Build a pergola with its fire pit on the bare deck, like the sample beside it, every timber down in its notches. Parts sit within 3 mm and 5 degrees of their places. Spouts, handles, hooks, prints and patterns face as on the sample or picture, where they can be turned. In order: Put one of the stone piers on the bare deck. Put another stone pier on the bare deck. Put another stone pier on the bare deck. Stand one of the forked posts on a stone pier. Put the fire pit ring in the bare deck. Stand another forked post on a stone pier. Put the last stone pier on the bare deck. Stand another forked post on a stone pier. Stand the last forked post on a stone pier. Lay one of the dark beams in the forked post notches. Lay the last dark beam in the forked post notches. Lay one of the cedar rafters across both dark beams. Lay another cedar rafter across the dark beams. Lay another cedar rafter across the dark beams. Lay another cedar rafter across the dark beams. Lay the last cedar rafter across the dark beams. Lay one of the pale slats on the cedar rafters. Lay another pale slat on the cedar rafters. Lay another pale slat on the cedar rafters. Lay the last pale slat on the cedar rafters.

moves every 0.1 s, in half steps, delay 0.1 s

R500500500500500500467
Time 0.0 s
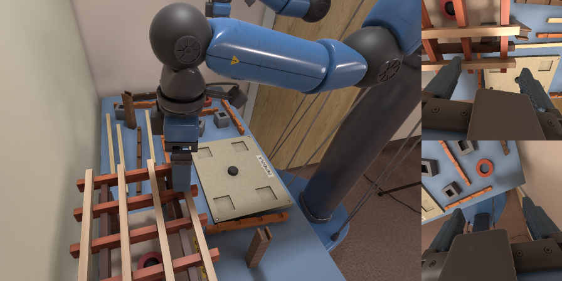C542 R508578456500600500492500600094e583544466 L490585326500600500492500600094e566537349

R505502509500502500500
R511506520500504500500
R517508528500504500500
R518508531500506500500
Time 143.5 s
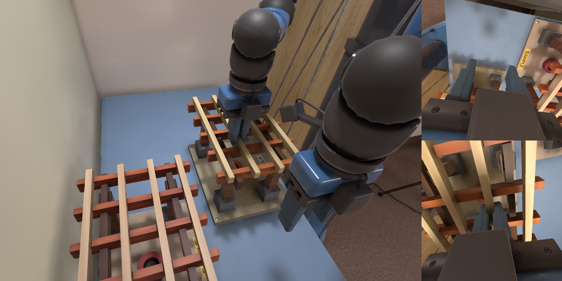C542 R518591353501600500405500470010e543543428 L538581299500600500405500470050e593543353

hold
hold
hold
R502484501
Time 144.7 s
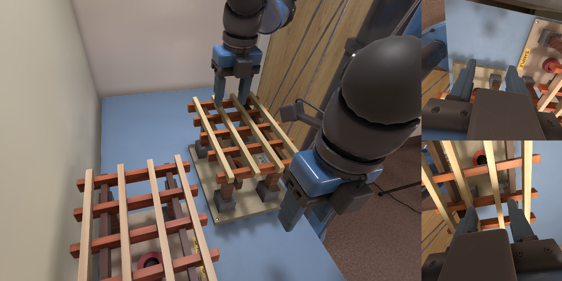C542 R514581374500600499405500470050e549545445 L538581299500600500405500470050e593543353

R479498606
R481500605
R480502602
R483506586
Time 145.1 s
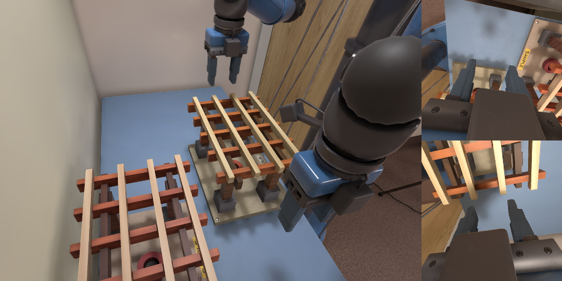C542 R510580397500600499405500470050e561543458 L538581299500600500405500470050e593543353

R487508564504500501500
R492504536
R497502512
R499502502
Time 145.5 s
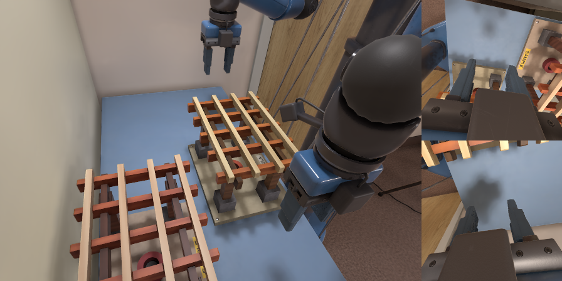C542 R507581414500600500405500470050e570541460 L538581299500600500405500470050e593543353

hold
hold
hold
hold
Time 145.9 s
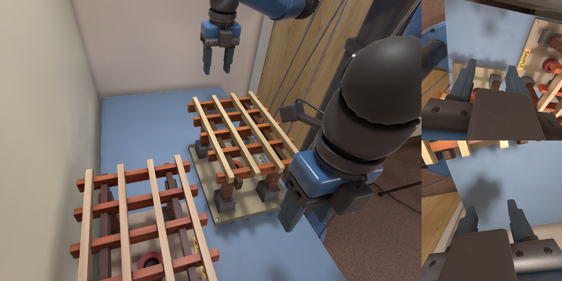C542 R507581414500600500405500470050e570541460 L538581299500600500405500470050e593543353

hold
hold
hold
hold
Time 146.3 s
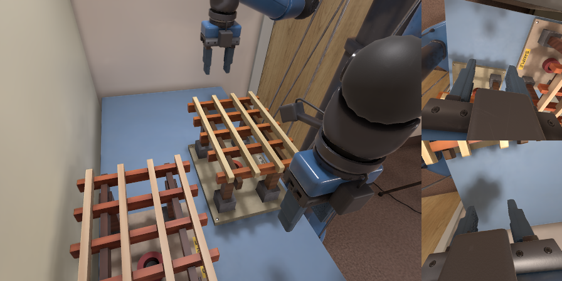C542 R507581414500600500405500470050e570541460 L538581299500600500405500470050e593543353

hold
hold
hold
hold
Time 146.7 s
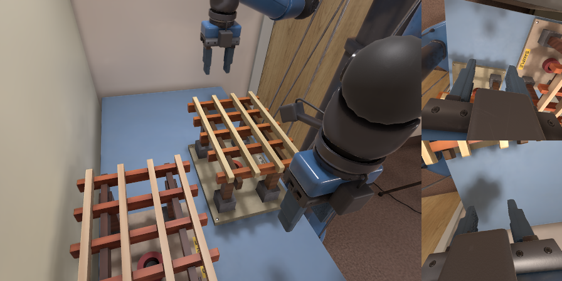C542 R507581414500600500405500470050e570541460 L538581299500600500405500470050e593543353

done
